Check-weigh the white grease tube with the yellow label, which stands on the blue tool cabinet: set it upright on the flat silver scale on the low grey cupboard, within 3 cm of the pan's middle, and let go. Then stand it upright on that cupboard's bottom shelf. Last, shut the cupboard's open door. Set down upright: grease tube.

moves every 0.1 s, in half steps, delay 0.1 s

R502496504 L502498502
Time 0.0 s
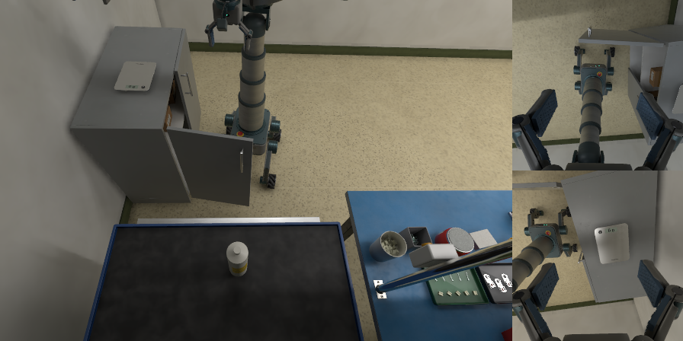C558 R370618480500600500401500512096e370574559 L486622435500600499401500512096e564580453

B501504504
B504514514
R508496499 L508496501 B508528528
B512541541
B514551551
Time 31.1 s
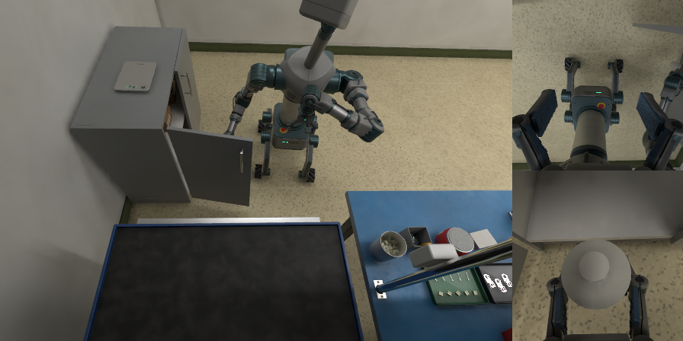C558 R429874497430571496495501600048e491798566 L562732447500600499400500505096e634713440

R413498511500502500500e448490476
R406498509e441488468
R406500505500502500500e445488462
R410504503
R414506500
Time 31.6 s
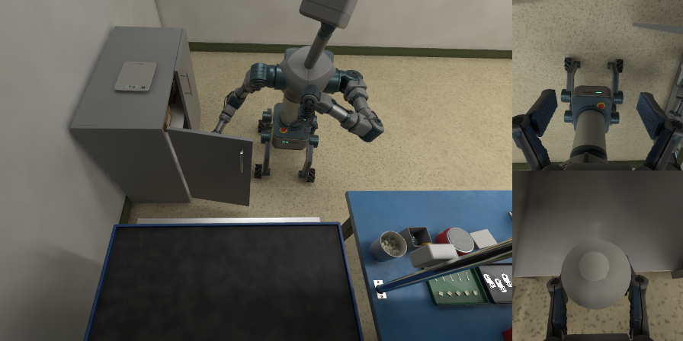C558 R403875499429570498497500600048e478796559 L562733447500600499400500505096e634713440

R424504500
R438504499
R454502499
R468500498
R482496499
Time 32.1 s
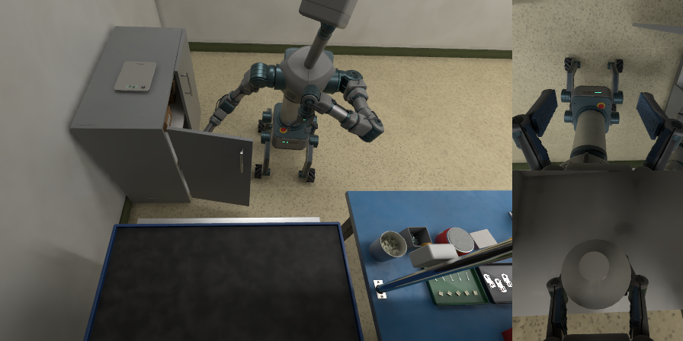C558 R385878499429570498497500600048e468794548 L562733447500600499400500505096e634713440

hold
hold
hold
R502496500
R502500500
R502504500
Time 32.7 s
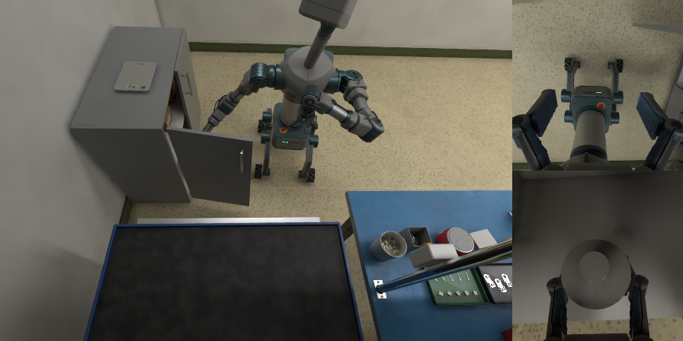C558 R381879499429570498497500600048e467793546 L562733447500600499400500505096e634713440

R502506502
R502504502
R502504502
R502504502
R502504500
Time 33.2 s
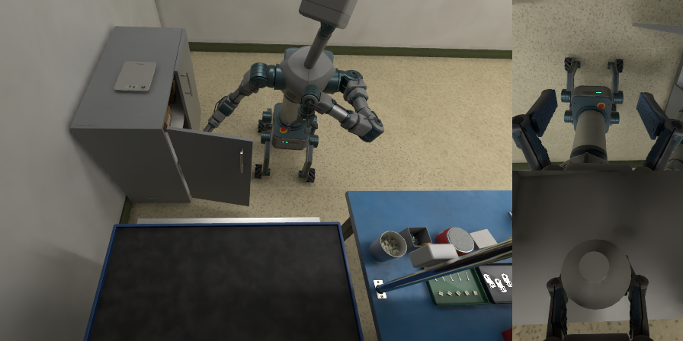C558 R381881499429570498497500600048e467794544 L562733447500600499400500505096e634713440

R502504500
R502504502
R502504502
R502494502
hold
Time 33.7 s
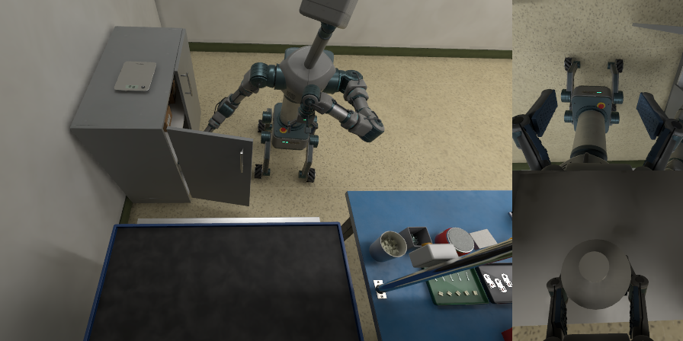C558 R381883499429570498497500600048e468794541 L563733447500600499400500505096e634713440

hold
hold
hold
hold
R500496502500500500540
R500496502500502500540
